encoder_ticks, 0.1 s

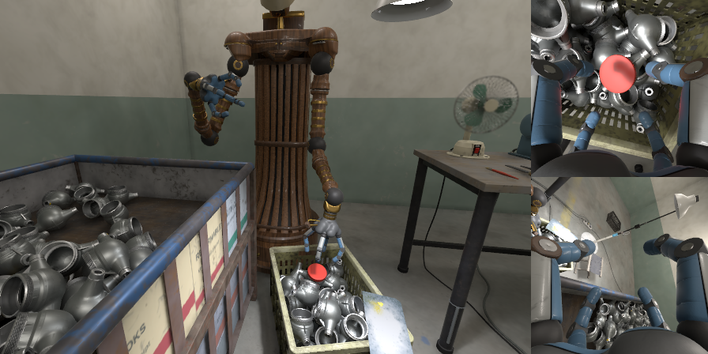R joints 74 22 -64 137 75 -78 45, 588 -125 1079, 50 82 -29, 85 -41 32, 106, tips 0 -63 179, 63 0 179, 0 63 179, -63 0 179. L joints -28 4 42 70 8 -66 59, 563 278 381, 15 -15 -98, -26 -96 11, 112, tips 0 66 179, 66 0 179, 0 -66 179, -66 0 179. Torso joints 288. Camera 1604 204 1070, -94 -17 -29, -18 98 0
2885,2300,1325,3604,2901,1156,2561,106,0,-63,179,63,0,179,0,63,179,-63,0,179,1724,2094,2530,2840,2143,1291,2717,112,0,66,179,66,0,179,0,-66,179,-66,0,179,288

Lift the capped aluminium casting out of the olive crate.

2885,2300,1325,3603,2901,1156,2560,106,0,-62,179,63,0,179,0,63,179,-63,0,179,1753,2138,2539,2742,2109,1353,2690,113,0,66,178,66,0,179,0,-66,179,-66,0,179,288
